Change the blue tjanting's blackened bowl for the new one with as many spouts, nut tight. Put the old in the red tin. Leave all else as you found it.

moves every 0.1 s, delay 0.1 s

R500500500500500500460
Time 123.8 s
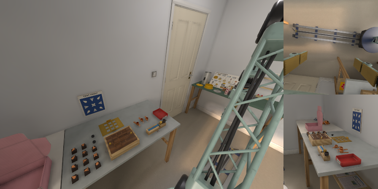C529 R692641407500600500416500446176e621491340

R496501501500503500460
R489502502500507500460
R478503504500515500460
R466504505500524500460
R457506507500530500460
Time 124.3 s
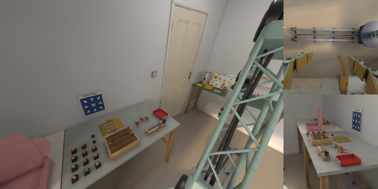C529 R685642408500600500408500460136e618490340

R452507508500533500460
R451508509500534501460
R450507509500535501460
R450508509500535501460
R450508509500534501473
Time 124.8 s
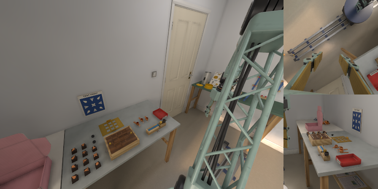C529 R660646413501600500402501520064e605484343

R451508508500534502500
R451508508500535502500
R451508508500535502500
R450507508500535502500
R452507508501534502500
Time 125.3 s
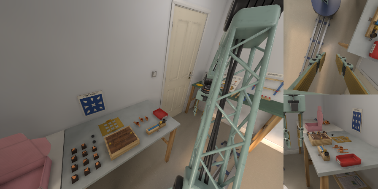C529 R634651417501600500433501575044e592481347

R453507509501534501500
R453508509500533501500
R452508508500533502500
R452508508501534502500
R452507508501534502500
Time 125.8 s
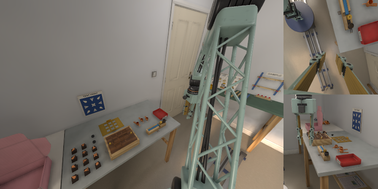C529 R609654421502600500489501599044e579480351

R452508509500533502500
R453508509500533502500
R453508508501534502500
R453507508501534501500
R453507508501533501500
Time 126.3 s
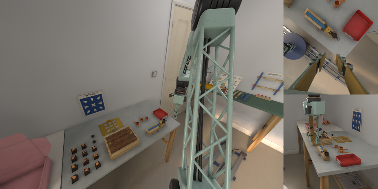C529 R584659426501600500549500587044e567480357

R452508509501533502500
R453509508500533502500
R456510507500534502500
R465518506501534502500
R477526504501532502500
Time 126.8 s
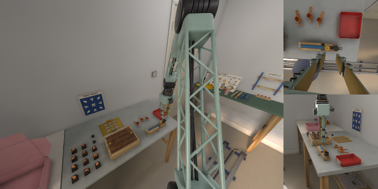C529 R560663430502600500590499543044e553482362

R489526503501524502500
R497519501500515501500
R501509499501507501500
hold
hold
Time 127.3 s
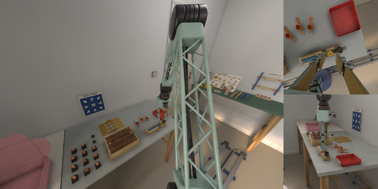C529 R556673431501600500599499512044e550488369

hold
R499506502500500500488
R498512502
R498518503
R498518502
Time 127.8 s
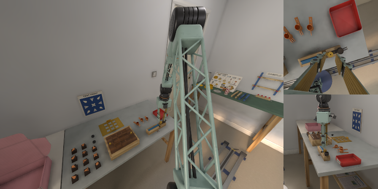C529 R555676431500600500599500512034e550489371

R499515502500499501500
R499513500
R500511500
R500510500
R500506500
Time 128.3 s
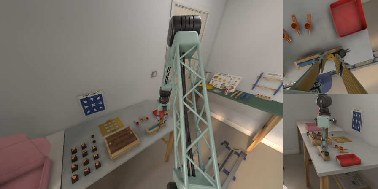C529 R555684432499600500599501513032e551494377

hold
R500500500
R501500500500500500468
hold
hold
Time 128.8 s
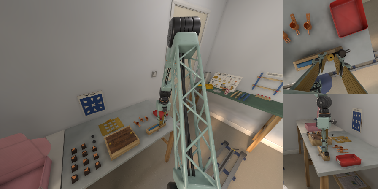C529 R555685432499600500599501513032e551495378

hold
hold
hold
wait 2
R500500500500483500500
R500500500500466500500
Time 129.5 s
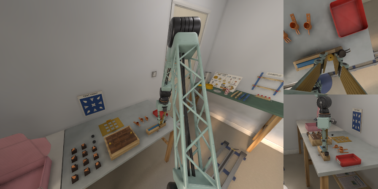C529 R555685432499600500599501513023e551495378

R500500500500458500500
R500500500500458500500
R500500500500458500500
R500500500500458500500
R500500500500458500500
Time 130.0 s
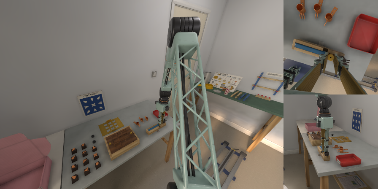C529 R555685432500600500567501574023e551496378

R500500500500458500500
R500500500500458500500
R500500500500458500500
R500500500500458500500
R500500501500457500500
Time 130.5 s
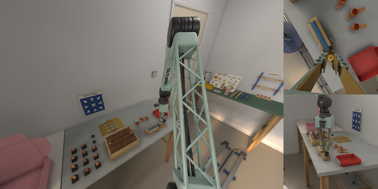C529 R555685432500600500496500600023e550495378

R500500501500457500500
R500500501500458500500
R500500501500458500500
R500500501500458500500
R500500501500458500500
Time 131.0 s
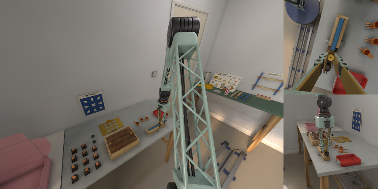C529 R555685432501600499427501568023e550495378

R500500501501458501500
R500500501501458501500
R500500501500458500500
R500500501500458499500
R499500501500458500500
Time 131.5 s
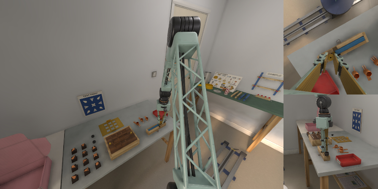C529 R555685432500600500400500498023e550495378

R499500501501458501500
R499500501500457500500
R499500501500458500500
R499500501500458500500
R499500500501458501500
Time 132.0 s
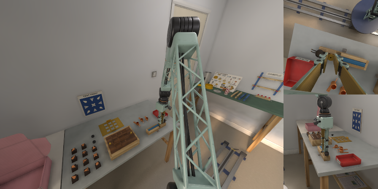C529 R555685432501600499430500428023e550495378

R499500500501458501500
R499500500501458500500
R499499501500458500500
R499499501500458499500
R500500501501458500500
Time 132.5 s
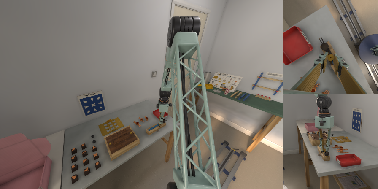C529 R555685432500600500500500400023e551495378

R499500500501457501500
R500500500500458501500
R499499501500458500500
R500499500500458500500
R500499500500458500500
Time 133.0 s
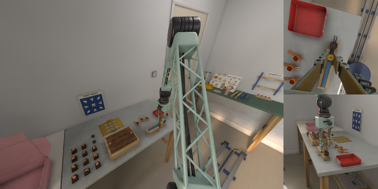C529 R555685432500600500570500429023e551495378

R500500500500463500510
R500500500500478500500
R500500500
hold
hold
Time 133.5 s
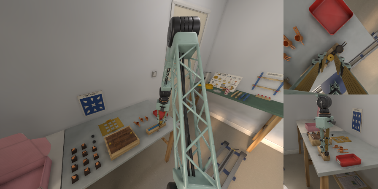C529 R555684432500600500596500472033e550495378

hold
hold
R500500500500517500500
R500500500500534500500
R500500500500541500500
R500500500500541500500
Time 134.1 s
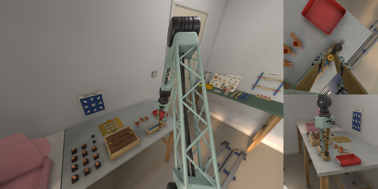C529 R555684432500600500586500450033e551495378

R500500500500542500500
R500500500500542500500
R500500500500542500500
R500500500500541500500
R500500500500541500500
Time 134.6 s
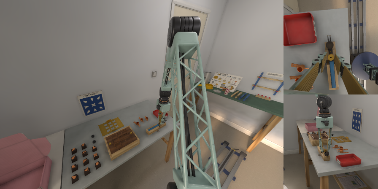C529 R555684432500600500527500404033e551495378

R500500500500542500500
R500500500500542500500
R500500500500541500500
R500500500500541500500
R500500500500541500500
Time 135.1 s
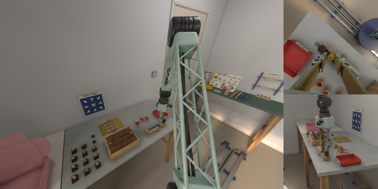C529 R555684432500600500453500412033e551495378

R500500500500541500500
R500500500500541500500
R500500500500542500500
R500500500500542500500
R500500500500541500500
